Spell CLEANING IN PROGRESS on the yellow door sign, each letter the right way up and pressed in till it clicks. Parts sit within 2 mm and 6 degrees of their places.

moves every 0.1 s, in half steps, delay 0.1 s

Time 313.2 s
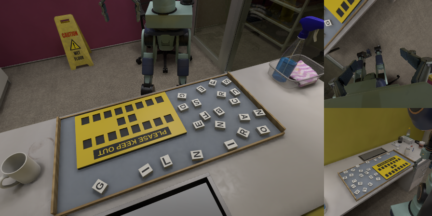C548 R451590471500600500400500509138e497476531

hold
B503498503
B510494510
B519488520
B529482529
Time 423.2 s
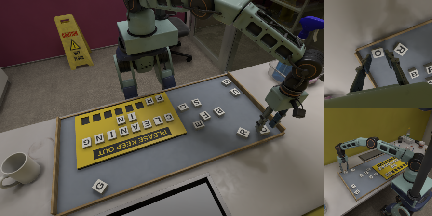C548 R600649359499600501403499477049e534552409

hold
hold
R501514498
R501526498
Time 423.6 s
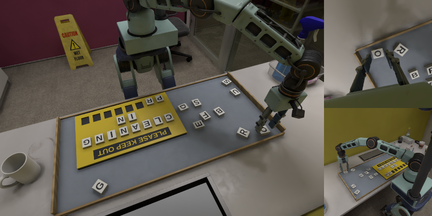C548 R600649359499600500403499476049e534551409

R500524500
R500512500
R500506500
hold
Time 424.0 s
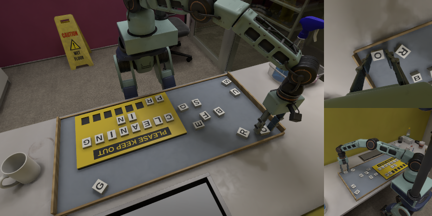C548 R600654359499600500403499476049e534555408

hold
R500500500500500500481
hold
hold
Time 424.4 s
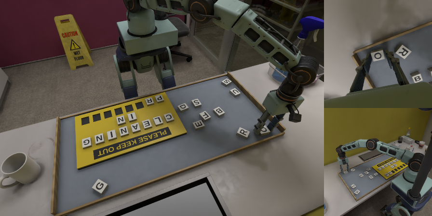C548 R600654359499600500403499476042e534555408

hold
hold
hold
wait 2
R500478500
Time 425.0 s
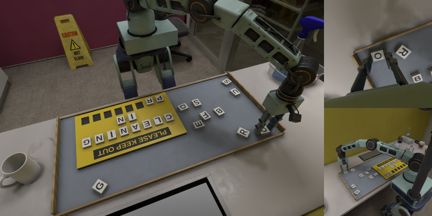C548 R600654359499600500403499476041e534555408

R496458501
R482454504500494500500
R464464511500486500500
R438474518500476500500
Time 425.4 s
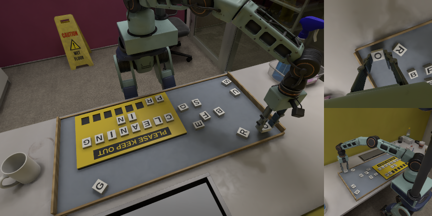C548 R597646359499600500404499473041e531543408

R414484527502468501500e434408489
R397490534502462501500e424412488
R387494536502458501500
R382496539502456501500
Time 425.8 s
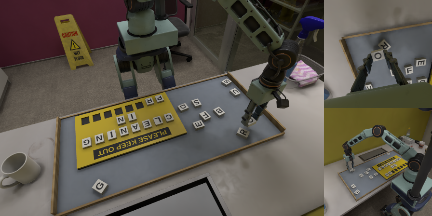C548 R581643364500600499411500454041e519527406

R382500539503456503500
R383500537503458503500
R384500535502458501500
R381500536502456501500
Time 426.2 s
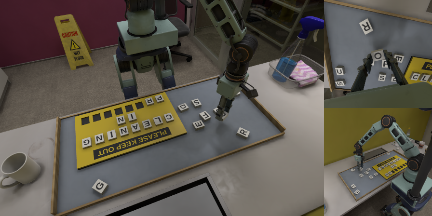C548 R555643371500600500431500427041e502512407

R383500537501458503500
R384500535501458503500
R381498536501456503500
R381498536502456501500
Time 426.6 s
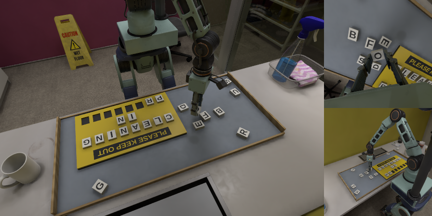C548 R525642380500600500463499407041e482501412

R384500535502458501500
R384502535501458503500
R384500533501458503500
R384500535501456503500
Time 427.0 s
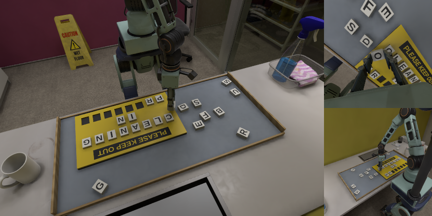C548 R503643386500600500491500400041e470496416

R384502533502456501500e421490531
R396506531500462500500e428494530
R410508526499468502500e445498525
R436516520501476503500e468504508
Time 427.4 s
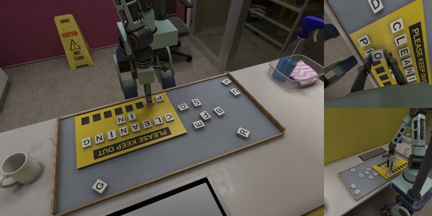C548 R475643394500600500525500403041e450494424

R462522512501486503500e486510491
R483524505e500512481
R495522502e510512478
R500512500500500500500e509506486
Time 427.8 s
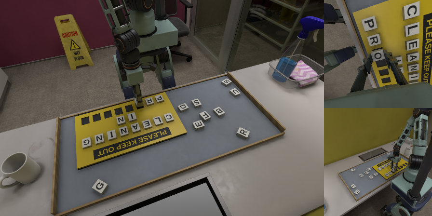C548 R468648397499600501534501406041e449497421

Re505502498
R500500500
hold
hold
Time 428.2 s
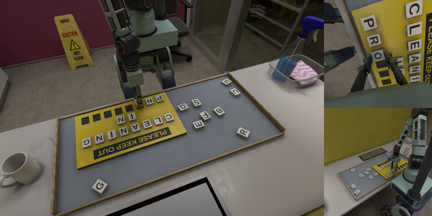C548 R468649397499600501534501406041e450497420

R501506498
R501512498
R500516500
R500516500
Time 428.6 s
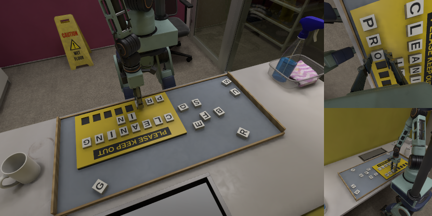C548 R468651396499600501534501406041e450498419

R500520500
R500526500
R500528500
hold
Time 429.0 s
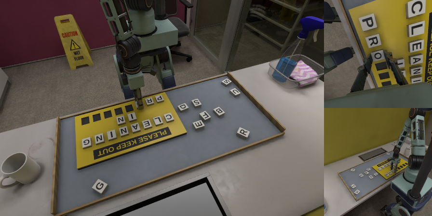C548 R468652396499600500534500406041e452499416

R499516502
R500502500
R500500500
hold
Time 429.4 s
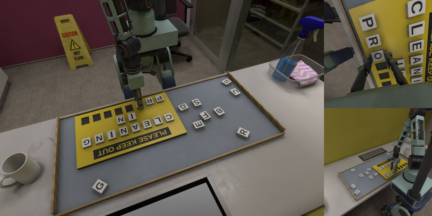C548 R468652396499600500534500406041e452499417

hold
R499500502502500501510
R499500502502500501508
R500500500
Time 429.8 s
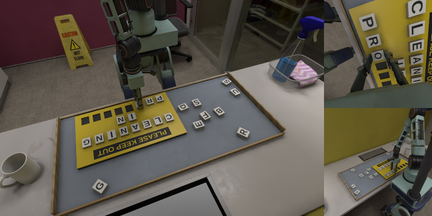C548 R468652396498600500534501406049e452498417

R500500500501500498500
R500498500
R500484500
R499468496
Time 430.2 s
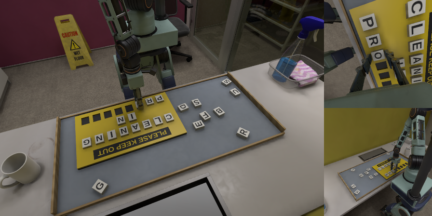C548 R468651396499600501534501406049e451499417

R495462483500510500500
R490464467500524500500
R485474446500542500500
R480482425500556500500
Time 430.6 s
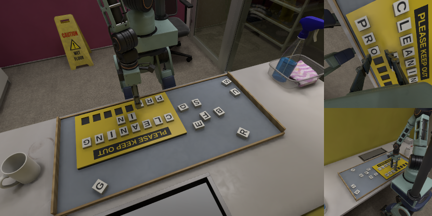C548 R467643391499600501522501402049e447495424

R476490407500566500500
R472496399500572500500
R471498396498576499500
R469498396497578501500e499534460
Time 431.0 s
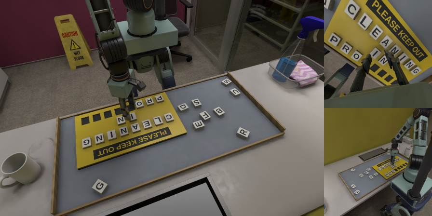C548 R461641368500600501463501407049e445501417

R470500398499576502500
R472502399499574502500
R470502398497574501500
R470500398497576501500
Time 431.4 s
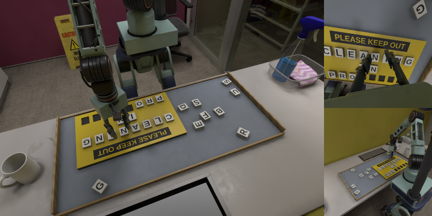C548 R456641348499600502422501437049e445508409

R471500396497576501500
R472502394497576501500
R470504394497576501500
R470506398497574501500
